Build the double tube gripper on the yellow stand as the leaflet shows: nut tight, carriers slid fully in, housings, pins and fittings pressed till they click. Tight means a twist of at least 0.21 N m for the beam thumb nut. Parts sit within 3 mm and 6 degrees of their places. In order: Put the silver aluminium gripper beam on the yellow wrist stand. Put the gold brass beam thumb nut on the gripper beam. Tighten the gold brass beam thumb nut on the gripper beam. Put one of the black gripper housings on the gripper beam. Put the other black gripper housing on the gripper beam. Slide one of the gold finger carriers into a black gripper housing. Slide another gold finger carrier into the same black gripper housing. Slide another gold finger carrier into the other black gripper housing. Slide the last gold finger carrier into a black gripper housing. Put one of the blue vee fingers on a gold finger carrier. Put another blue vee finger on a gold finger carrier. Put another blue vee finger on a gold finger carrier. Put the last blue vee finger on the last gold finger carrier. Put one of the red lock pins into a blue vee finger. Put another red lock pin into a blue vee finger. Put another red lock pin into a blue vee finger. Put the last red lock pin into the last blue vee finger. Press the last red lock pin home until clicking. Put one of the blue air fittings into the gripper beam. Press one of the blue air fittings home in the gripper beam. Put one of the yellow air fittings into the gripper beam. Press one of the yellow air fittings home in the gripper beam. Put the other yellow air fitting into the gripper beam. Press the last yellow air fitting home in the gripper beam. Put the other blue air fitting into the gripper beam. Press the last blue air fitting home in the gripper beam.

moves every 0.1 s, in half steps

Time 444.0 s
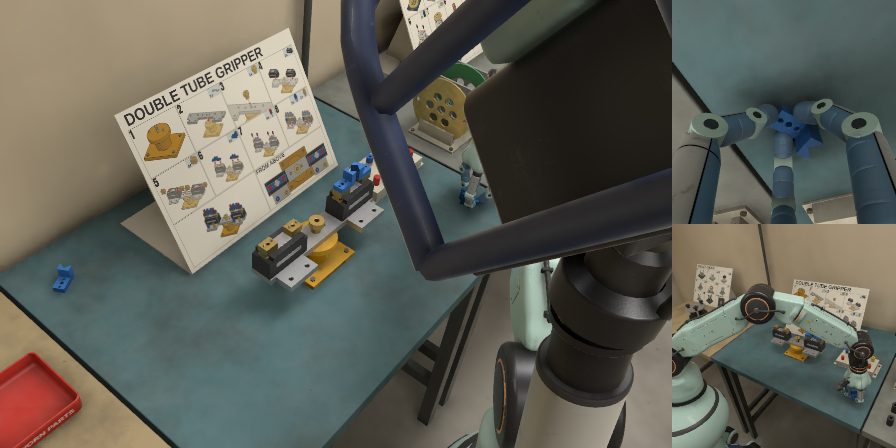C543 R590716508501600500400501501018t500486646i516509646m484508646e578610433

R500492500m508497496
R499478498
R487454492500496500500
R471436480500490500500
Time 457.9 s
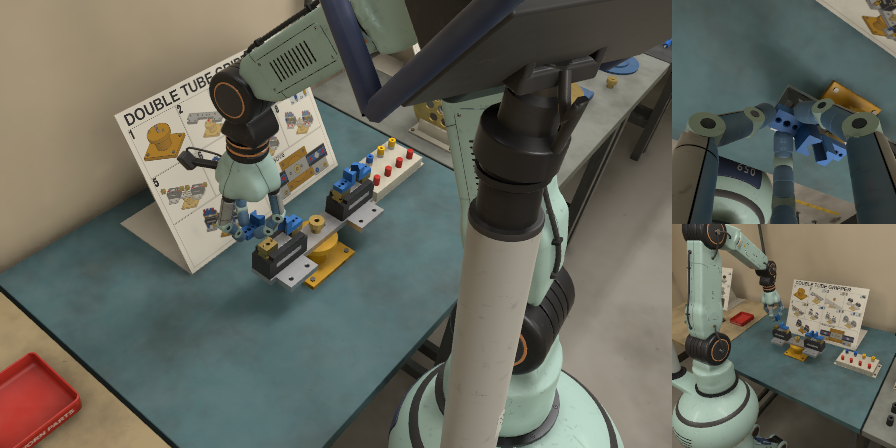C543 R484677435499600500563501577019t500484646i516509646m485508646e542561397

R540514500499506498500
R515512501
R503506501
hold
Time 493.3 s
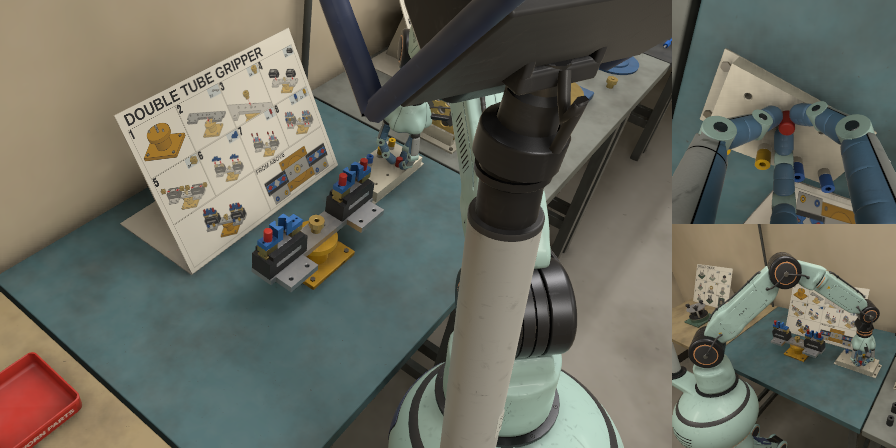C543 R552708525500600500438500421010t500490647i513507647m487507647e554595454

Rt500513492i481490488m519490488
Rt500512493i481491489m519491489
hold
hold
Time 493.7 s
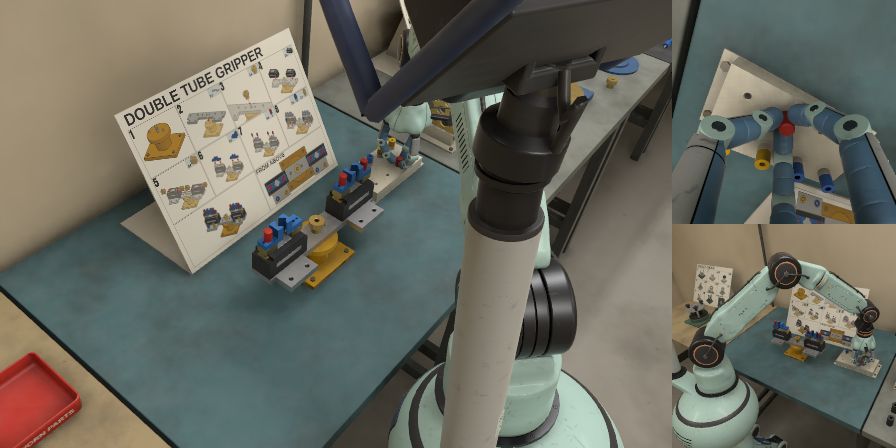C543 R552708525500600500438500421008t500491646i512506646m488506646e554595454

R500474500
R499448498
R498436494
R495430491
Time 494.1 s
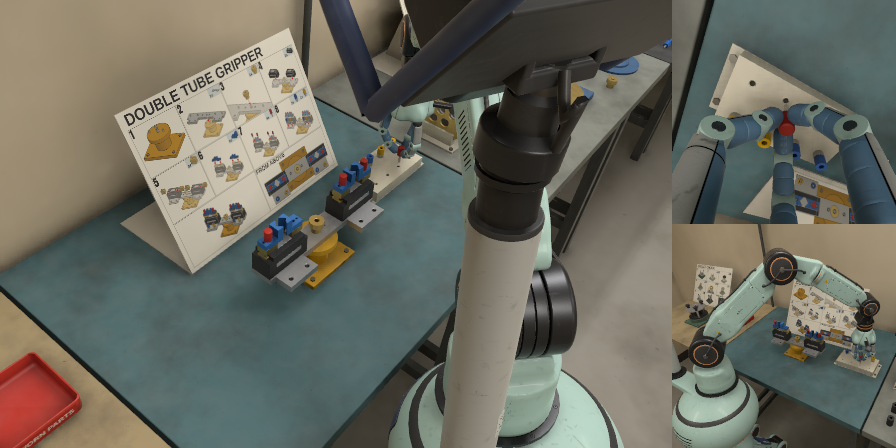C543 R551699525500600501438501421008t500491646i512506646m488506646e555591450

R484418476
R471410457
R458414440
R450426428
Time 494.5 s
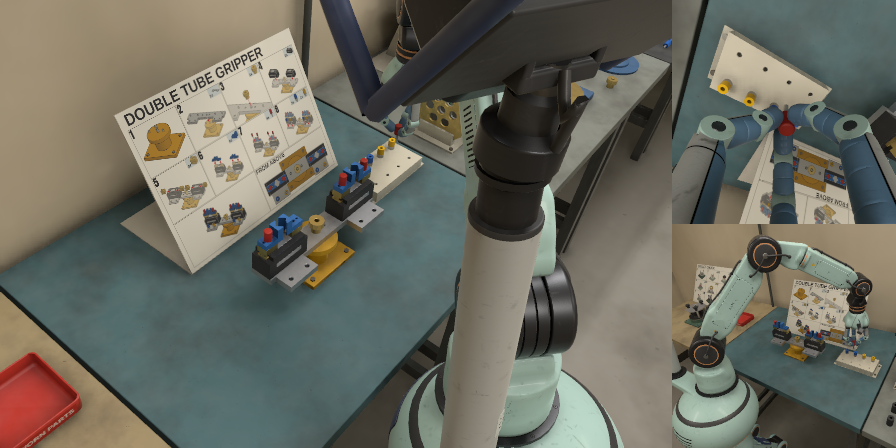C543 R546681516500600501438501421008t500491646i511506646m488506646e553579438

R445440419
R441450414
R440460410i481492489m519492489
R436468405
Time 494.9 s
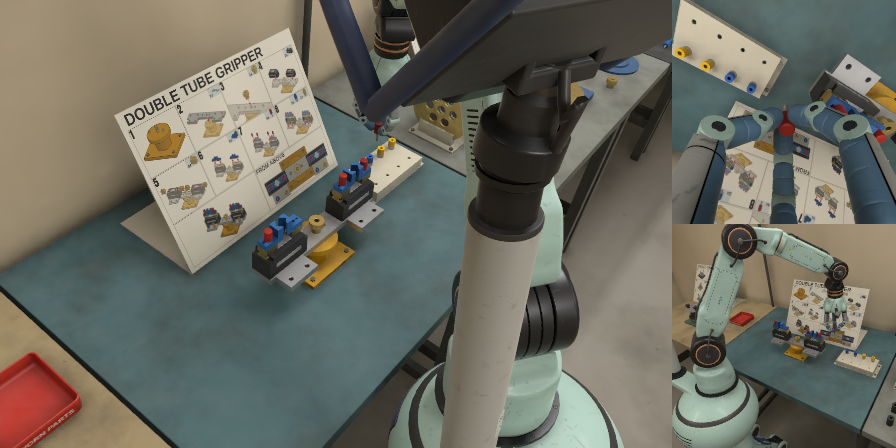C543 R533669498500600501438501421008t500491646i511506646m488506646e550568421

R436476405
R434482406
R434490404
R434496404
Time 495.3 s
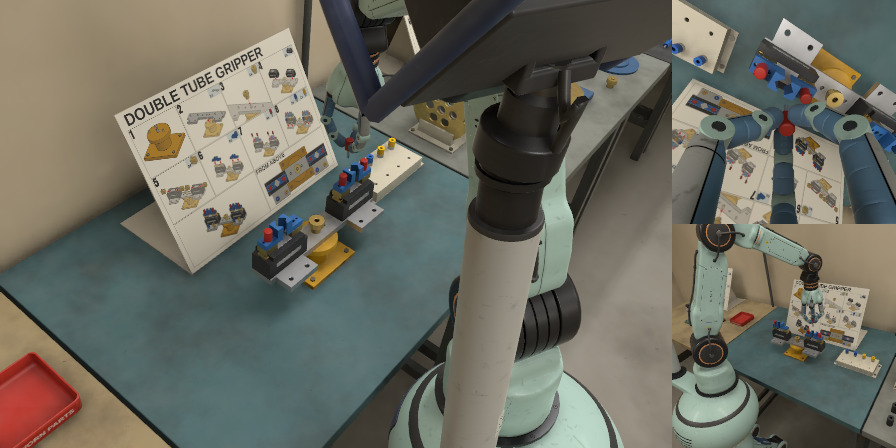C543 R519665477500600501438501421008t500491645i511506646m488506646e549562406

R434502406
R436508405
R437520409
R445528419t500511494i480492489m520493489
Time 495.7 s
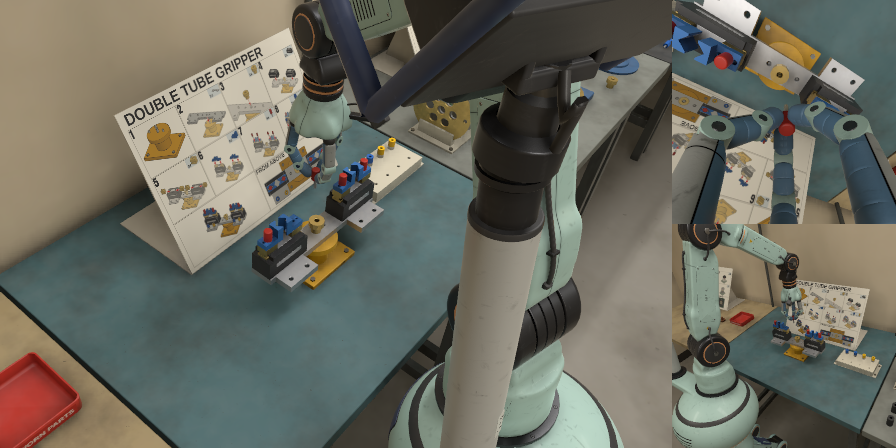C543 R505667457500600501438501421008t500491645i511506646m488506646e550559396

R461534443
R478532469
R490522488498500501500
R497508497
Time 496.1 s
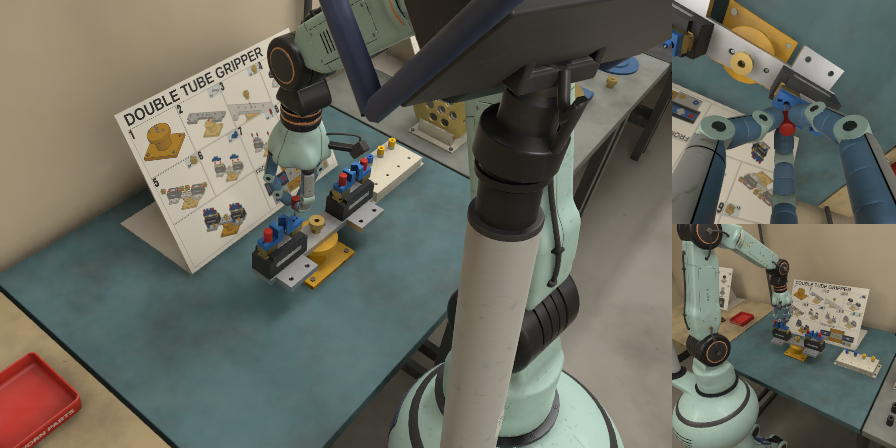C543 R499673449500600500438500421008t500491645i511506646m488507646e548560396

hold
hold
R500502500t500512494i478491487m522491487
R498504501500500506500t500513492i477491485m523491485
R498506501499500511500m524490485
